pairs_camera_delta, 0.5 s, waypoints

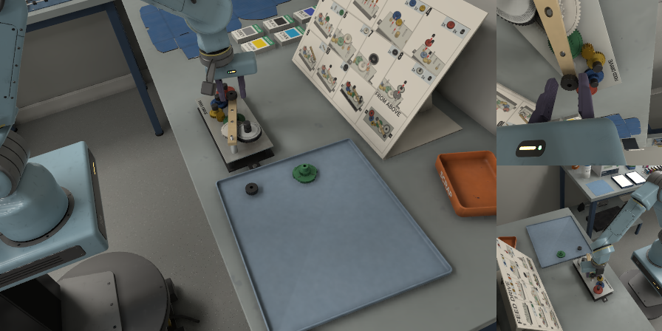R -51 -156 848, 13 67 73, -99 14 4, 34. Base. Camera 589, -12 -67 -73

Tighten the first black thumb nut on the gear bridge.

position x=+8 y=+9 z=-10 rotation rx=-7.8 ry=-41.1 rz=-45.2 | base forward=+1 left=+0 turn_left=+0.0
